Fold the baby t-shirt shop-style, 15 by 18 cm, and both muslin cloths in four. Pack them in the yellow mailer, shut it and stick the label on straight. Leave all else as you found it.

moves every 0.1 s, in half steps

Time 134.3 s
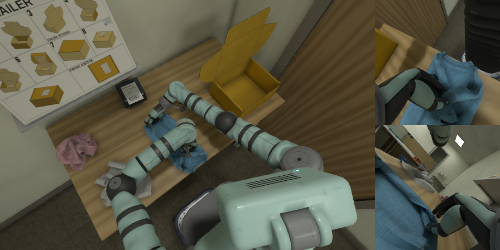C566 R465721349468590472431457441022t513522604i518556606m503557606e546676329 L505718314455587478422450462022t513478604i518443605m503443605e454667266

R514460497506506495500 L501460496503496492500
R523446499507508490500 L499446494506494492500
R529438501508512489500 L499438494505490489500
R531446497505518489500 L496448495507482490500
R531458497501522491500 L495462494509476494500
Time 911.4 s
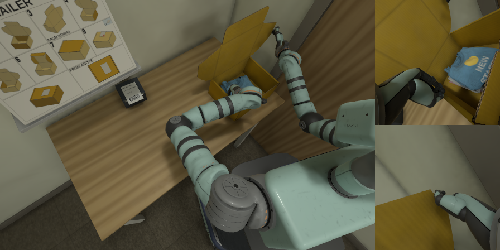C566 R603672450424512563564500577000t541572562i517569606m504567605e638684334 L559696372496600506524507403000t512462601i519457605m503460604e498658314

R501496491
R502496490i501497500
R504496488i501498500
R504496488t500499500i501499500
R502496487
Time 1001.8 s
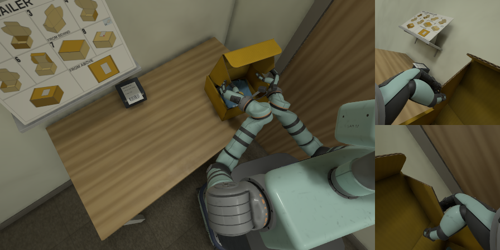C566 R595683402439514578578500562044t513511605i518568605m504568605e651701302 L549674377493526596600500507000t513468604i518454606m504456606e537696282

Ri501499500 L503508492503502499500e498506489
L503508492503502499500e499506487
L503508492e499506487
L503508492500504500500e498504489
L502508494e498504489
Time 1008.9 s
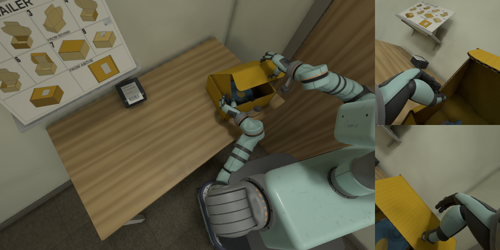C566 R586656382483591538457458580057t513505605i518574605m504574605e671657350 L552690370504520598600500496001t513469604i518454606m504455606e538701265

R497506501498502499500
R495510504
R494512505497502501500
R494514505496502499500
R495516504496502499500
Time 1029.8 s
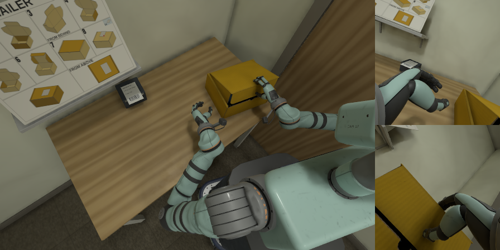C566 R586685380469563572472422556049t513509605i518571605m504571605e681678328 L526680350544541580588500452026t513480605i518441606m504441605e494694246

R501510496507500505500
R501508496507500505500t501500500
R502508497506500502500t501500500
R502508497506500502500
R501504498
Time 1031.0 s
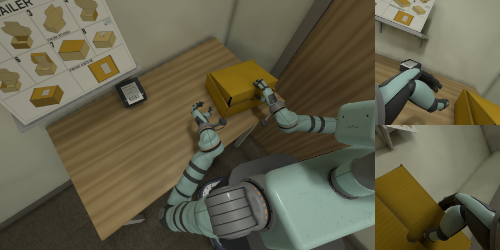C566 R586688379469560573473420554050t513508604i518571605m503571605e681680326 L526680350544541580588500452026t513480605i518441606m504441605e494694246

R502498494483500493500
R502498494483500493500
R502498497483500493500e501488516
R503498495483500493500t500498500i499500500m501500500
R502498494483500493500
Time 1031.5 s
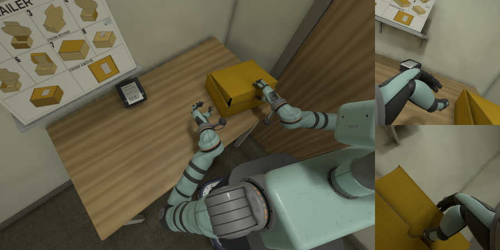C566 R587689377473573563468432566050t513509604i518572605m503571605e681677328 L526680350544541580588500452026t513480605i518441606m504441605e494694246

hold
Ri500499500
hold
R501498498498500499500
R501498498497500498500
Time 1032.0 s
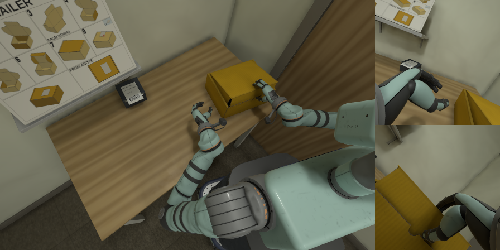C566 R587689377475577559467436569052t513507604i517572605m504572605e680677329 L526680350544541580588500452026t513480605i518441606m504441605e494694246

R501496496492500497500m500499500
R501498496488500496500i501498500
R502500497488500496500
R502500497489500495500m499499500
R501500496487500494500i500498500
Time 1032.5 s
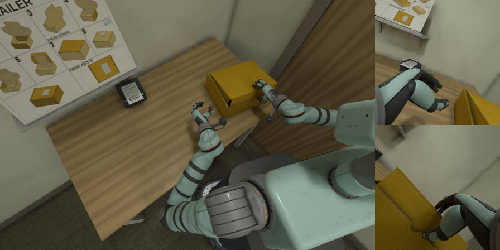C566 R588690376478584550464445575052t513507604i518572605m503572605e680676330 L526680350544541580588500452026t513480605i518441606m504441605e494694246

R502502494487500494500
R502504494489498495500
R502506494491500496500
R501506496491500496500
R501508496492500497500i499498500
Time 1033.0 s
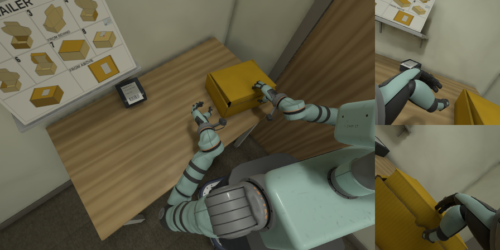C566 R588692375482589543461454580052t513507604i518571605m503572605e678676332 L526680350544541580588500452026t513480605i518441606m504441605e494694246

R502508497494500498500m501498499
R502508497494500498500
R502508497494500498500e499496504
R501510498e501496503
R499510497498500499500m500499500
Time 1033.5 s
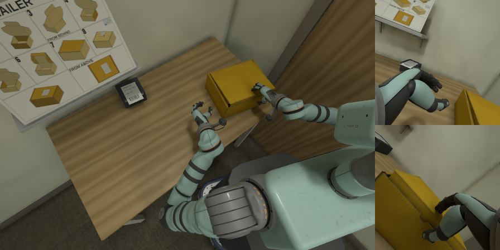C566 R588695375483591538461459582051t513507604i517571605m504571604e679676332 L526680350544541580588500452026t513480605i518441606m504441605e494694246

R501508496
Rm500500501
R501500498
hold
Ri501501500
hold
Ri500501500
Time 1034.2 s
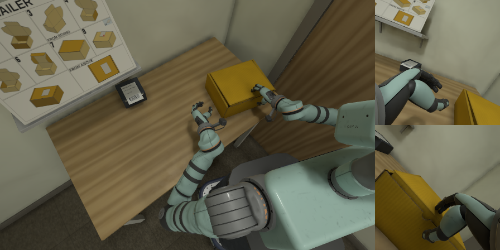C566 R588696374484591538461459582051t513507604i518571605m504571605e679676332 L526680350544541580588500452026t513480605i518441606m504441605e494694246

R500502500
hold
R501502498m499501500
R501502498
R501504498
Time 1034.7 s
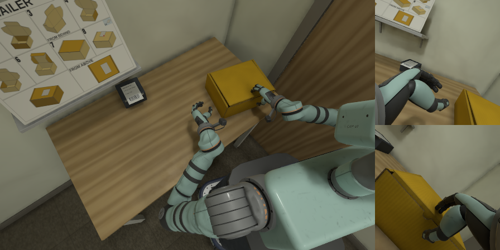C566 R588697374484591538461459582052t513507604i517571605m503572605e679676331 L526680350544541580588500452026t513480605i518441606m504441605e494694246

hold
R501502498
R501502498
R501502498
R499504497m500499501
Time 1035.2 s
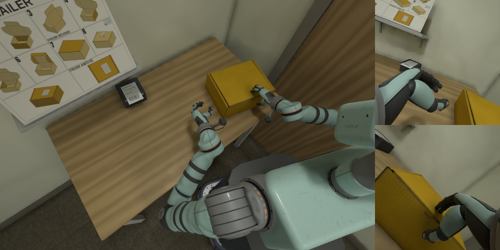C566 R588698374484591538461459582052t513507604i517571605m503572605e679677331 L526680350544541580588500452026t513480605i518441606m504441605e494694246

hold
R501502498
R500502500m501499500
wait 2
R499498497
hold
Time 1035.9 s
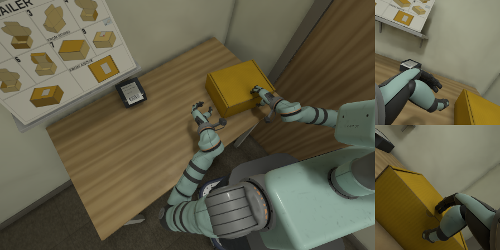C566 R588699374484591538461459582052t513507604i517571605m504572606e679677330 L526680350544541580588500452026t513480605i518441606m504441605e494694246

Rm500499499
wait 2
R501490498t500505500i500495500m500495500 L488498499500500507500t500503500i500498500m500498500
R501480498 L477498498500500514500
R501470498i500495500m500495500 L464500499499500519500i500498500m500498500
R501464498t500504500i500495500m500495500e497488515 L454502502499498526500
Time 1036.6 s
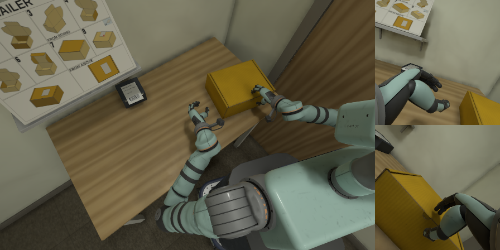C566 R588696374484591538461459582043t513511605i517567605m504566605e679676331 L521680351540545580587508452031t513483605i518439606m504439605e489691245

R498462499t500504500i500495500m500495500 L450504502499498529500
R498464499t500504500i500495500m500495500 L450504502498500530500e457468495
R501468498t500504500i500495500m500496500 L450506502497500529500e457466495
R501474498t500504500i500495500m500496500 L450506502499498529500e466468493
R502476501499496497500t500504500i500495500m500496500 L450508502499498529500
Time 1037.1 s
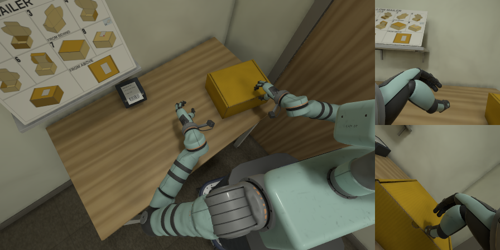C566 R588688374484591537461459582031t513516605i517560605m504560605e678674334 L506683351525556579582530452031t513483605i518439606m504439605e479683242

R503478507498490496500t499504500i500495500m500496500 L452510503498498530500
R505482513496488495500t499504500i500495500m500496500 L452512503498498530500
R506482519497488493500t500505500i500495500m500496500 L453514501498498528500
R507482525499488494500t500505500i500495500m500496500 L453516501498500528500e479474492
R508482530498488496500t500505500i500495500m500496500 L451518500499500529500e479474495
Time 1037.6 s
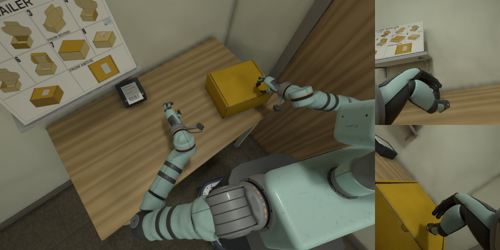C566 R589683378485593534451463579020t513521605i517553605m504555605e681666339 L493687352510562577573549452031t513483605i518439606m504439605e473676240

R509484533498488496500t500505500i500495500m500496500 L453520501499498529500e485480497
R510486534497488493500t500505500i500495500m500496500 L453520504498498530500
R509486536497488493500t500505500i500494500m500495500 L452520506498498530500
R508490535498488496500t500505500i500494500m500495500 L451522507498498528500
R507490532499486494500t500505500m500495500 L452522513498500528500
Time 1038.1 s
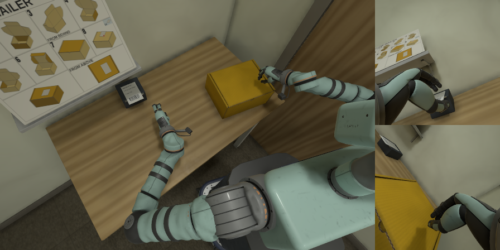C566 R591680389486594530439468573004t513529605i517545606m504548605e684656343 L477694353489564576555568451031t513483605i518439606m504439605e470672239

R508490530497484493500t500505500m500495500 L451522517499500529500
R508492530497484493500t500505500i500498499m500496500 L449526521499498529500e496498524
R507492532497484493500m499500500 L447528524498498528500
R506492533496482492500t500506498i500496498m500499499 L445528530498498528500
R507494532497482493500t501508497i500494498m500498499 L448528532498498528500
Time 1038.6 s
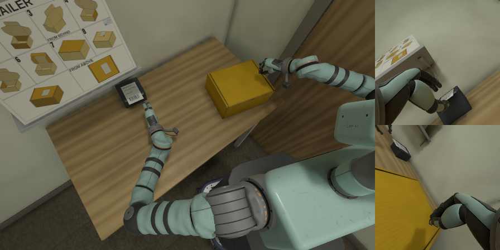C566 R593679398489596525426475563000t513534605i518543605m503544605e684648347 L462702360471560574535579450031t513483605i518439606m504439605e469672246

R506496526499486494500t500504498i500496499m500499499 L459522527500500522500
R505496518498492496500m500499500 L470514518500500514500
R503494507499496497500 L484506509499500509500
R503496499
hold
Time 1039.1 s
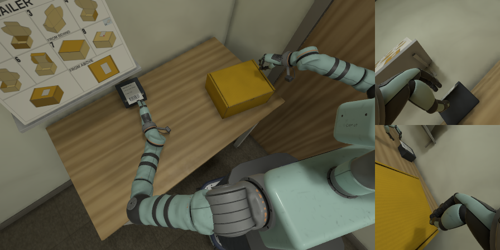C566 R593678403490597523421478557000t512534604i518542605m503542605e683645348 L454706365464557574525582449031t513483605i518439606m504439605e470674251

hold
L501498498
hold
Lt500496500i500504500m500503500
L497500501500498500500t500497500i500502500m500501500
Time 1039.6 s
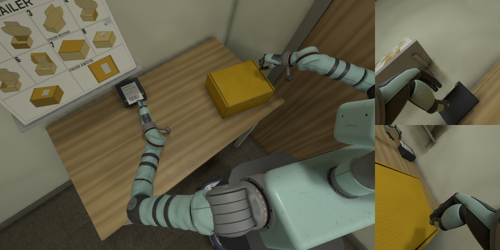C566 R594678403490597524421478557000t512534604i518542605m503542605e683645348 L454707364464557574525582449031t513483605i518439606m504439605e470674251

L492504504502496501500t500493499i500505499m500502500
L488506511503494499500t500497500i500502500m500503500
L484508513503494499500t500496499i500503499m500501499
L484506516503494502500t500500501i500501500m500502500
L486504517503494502500t500498500i500502500
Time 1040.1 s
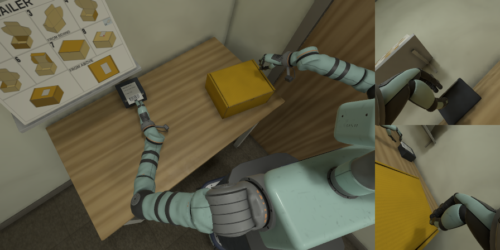C566 R593678403490597524421478557000t512534604i518542605m503542605e683645348 L450709368460555573527583452021t513477604i518444605m504442605e472676256

L486500520t500495499i500503499m500502500
L486498520500498500500t500499500i500499500m500499500
L488498521500498500500t500502500m500501500
L489498519
L491496516m500501500
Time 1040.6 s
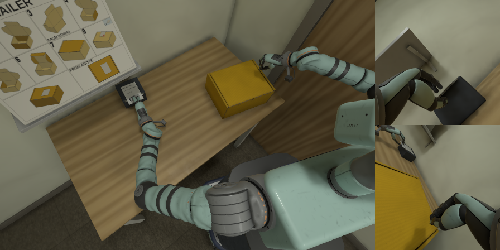C566 R594678403490597524421478557000t512534604i518542605m503542605e683645348 L446710374458555573528584453021t513477604i518444605m504443605e474677262

L495496514
hold
L500496500
hold
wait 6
Lt500495500i500504500m500504500
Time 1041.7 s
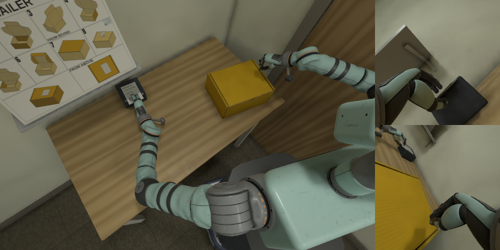C566 R594678403490597524421478557000t512534604i518542605m503542605e683645348 L445710376458555573528584453022t513478604i518443605m504444605e474677265

hold
Lm500504500
Lt500496500i500504500m500504500
Lt500496500i500504500m500504500
Lt500496500i500504500m500504500
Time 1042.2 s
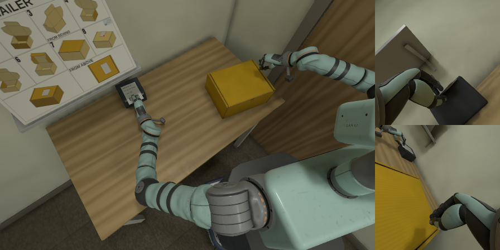C566 R594678403490597524421478557000t512534604i518542605m503542605e683645348 L445710376458555573528584453009t513471604i518450605m504450605e474677264

Lt500496500i500504500m500505500
Lt500496500i500504500m500505500
Lt500496500i500504500m500499500
Lt500496500i500505500m500499500
L501498498t500498499i500501499m500502499
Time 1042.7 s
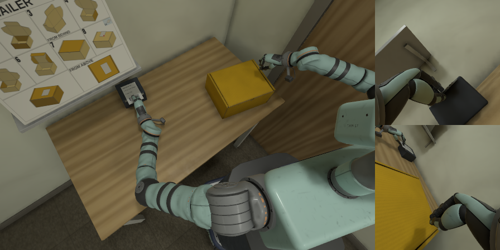C566 R594678403490597524421478557000t512534604i518542605m503542605e683645348 L445710375458555573528584453003t513467605i518453606m504451606e474677264

Lt501493497i499506497m500505498
Lt502485494i499511495m500507497
Lt502481491i499514494m500508496
L501498498t502482492
Lt502484493m501509496
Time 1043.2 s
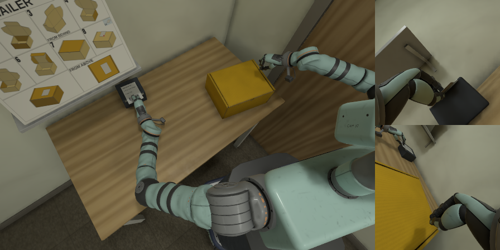C566 R594678403490597524421478557000t512534604i518542605m503542605e683645348 L445709375458554573527584453000t513464603i518454605m504452605e474677264

hold
hold
L501500498
L501498498
L501494498e493494503
L501490498
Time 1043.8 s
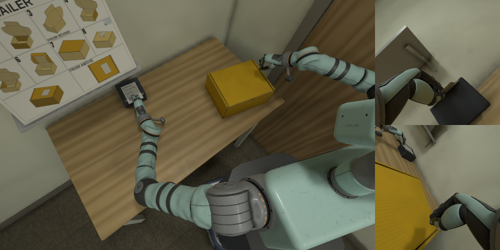C566 R594678403490597524421478557000t512534604i518542605m503542605e683645348 L445709376458554573527584453000t513464603i518454605m504453605e473676264

L501486498
L501484498
L501484498
L502484497
L502482497
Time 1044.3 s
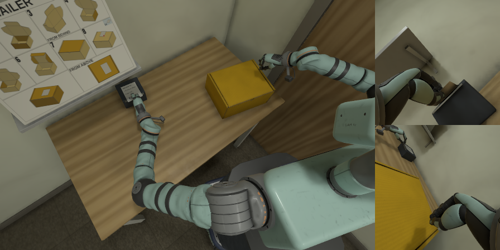C566 R593678403490597524421478557000t512534604i518542605m503542605e683645348 L445706376458555573528584453000t513463603i518455605m504455605e472675264

L501484498
L500486500
L499486502
L499486502
L499486502
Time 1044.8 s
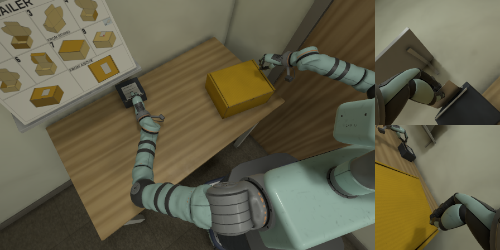C566 R593678403490597524421478557000t512534604i518542605m503542605e683645348 L445703376458555572528584453000t513463603i518455605m504455605e471674263

L500488500
Lt501487494
L501494498
hold
L501496498
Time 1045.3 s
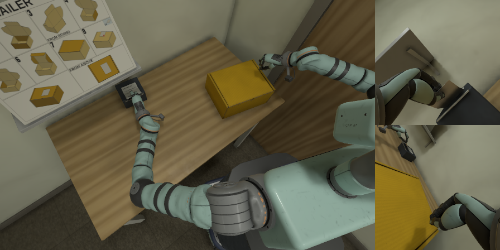C566 R593678403490597524421478557000t512534604i518542605m503542605e683645348 L444702377458555573528584453000t513463603i518455605m504455605e471674263

hold
hold
L501482498
L500468500
L502456497
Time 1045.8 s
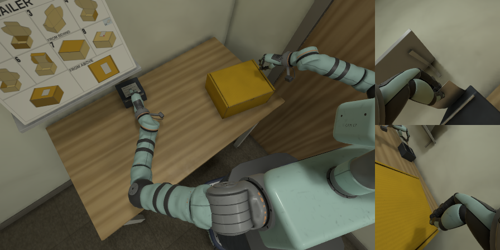C566 R593678403490597524421478557000t512534604i518542605m503542605e683645348 L444698377458555573528584453000t513463603i518455605m504455605e470673263

L508450491e482478490
L519452477e482478477
L531458463e485484465
L536464459e489490463
L536470462502502501500e491494467
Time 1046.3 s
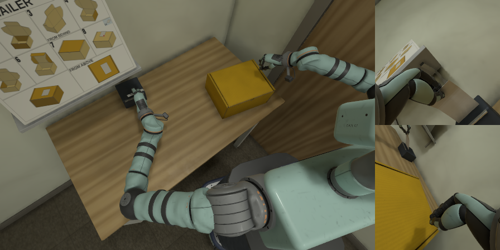C566 R593678403490597524421478557000t512534604i518542605m503542605e683645348 L450687370458555572528584453000t513463603i518455605m504455605e466668255

L541472470e495496475
L546474476503502502500e500500483
L551476482503504502500
L556478486503504499500
L558478489504504501500
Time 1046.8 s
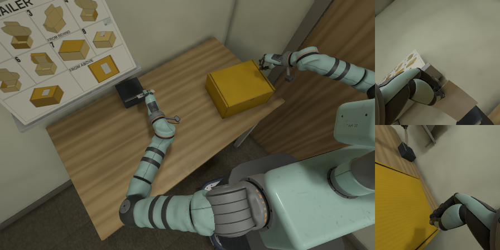C566 R593678403490597524421478557000t512534604i518542605m503542605e683645348 L464681365460553575526585454000t513463603i518455605m504455605e466668250

L562480492503504502500
L562480495502504501500e509516511
L562482495503504502500e511516515
L561484496e516520516
L560484498502504501500e519522518
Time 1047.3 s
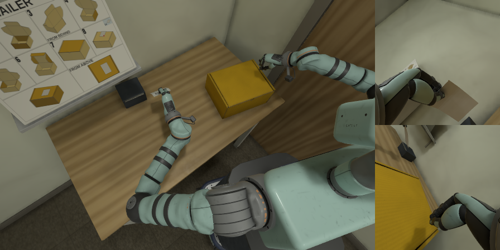C566 R594678403490597524421478557000t512534604i518542605m503542605e683645348 L482676364461550577523586455000t513463603i518455605m504455605e469673252

L560484498e521524519
L557486498e523524523
L557488498e526524525
L559486499e528526527
L558488501t502488495i499512494e531526529
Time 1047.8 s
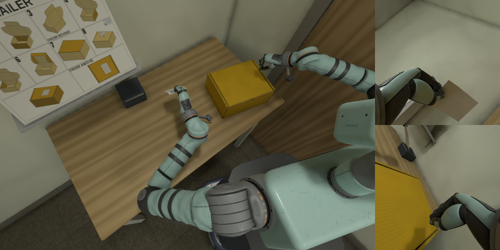C566 R594678403490597524421478557000t512534604i518542605m503542605e683645348 L497673364462550578522586455000t513463603i518455605m504455605e476680258

L558488504e534526531
L560488505e538524533
L560490505e538524533
L559490507e539522535
L556492507e542520534
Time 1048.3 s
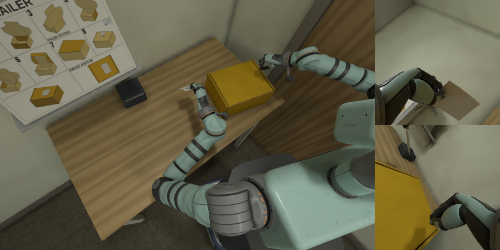C566 R594678403490597524421478557000t512534604i518542605m503542605e683645348 L515671367462550578522586455000t514463603i520456604m505455605e486687268

L547494506e535514527
L534496504e525508520
L516496501
hold
hold
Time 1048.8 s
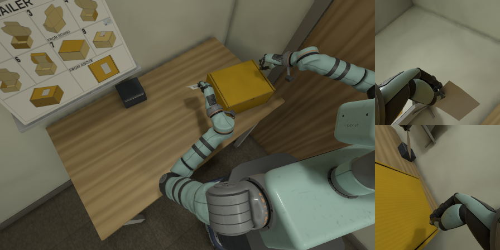C566 R594678403490597524421478557000t512534604i518542605m503542605e683645348 L521671368462550578522586455000t514463603i520456604m505455605e492690272

hold
hold
hold
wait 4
L511498505
L527498514
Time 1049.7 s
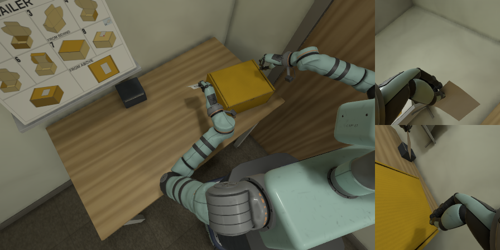C566 R594678403490597524421478557000t512534604i518542605m503542605e683645348 L522671370462550578522586455000t514463603i520456604m505455605e493690273

L543496522503502499500t502487495m499507496
L554496528e539502542
L560498529502502501500e542500544
L561498528e546500542
L561496525502504501500
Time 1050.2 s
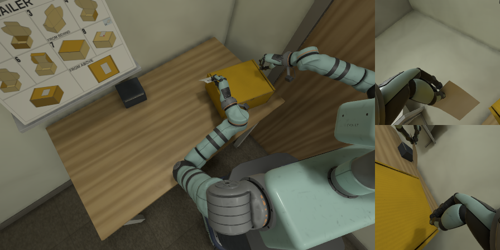C566 R594678403490597524421478557000t512534604i518542605m503542605e683645348 L536671377462549579521587456000t514464604i520456604m503455604e504691284

L561496525
L561498525
L561498525501502498500
L560500522503504499500e543488532
L561502521e542486531
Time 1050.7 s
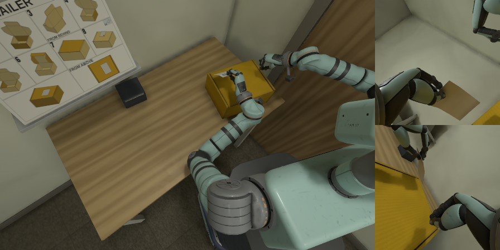C566 R594678403490597524421478557000t512534604i518542605m503542605e683645348 L555671386464547580519588457000t514464604i520456604m503455604e518690293

L561504521e548488529
L562506519500502500500
L562506516500504500500
L561506513e543478525
L549506510e529474528
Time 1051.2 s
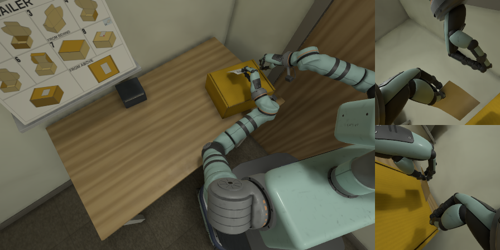C566 R594678403490597524421478557000t512534604i518542605m503542605e683645348 L571674392465547581519588457000t514464604i520456604m503455604e532686300

L534504507500502500500t502486494i496512494m501507496e517478524
L518500503e507486515
R497496498
Li502511495m501505498
hold
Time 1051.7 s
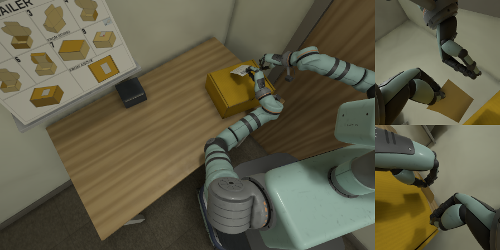C566 R594678403490597524421478557000t512534604i518542605m503542605e683645348 L576675393466547581518588457000t514464604i516456604m503457603e534682303

hold
hold
Lt499486493i498512494m500504497
hold
hold
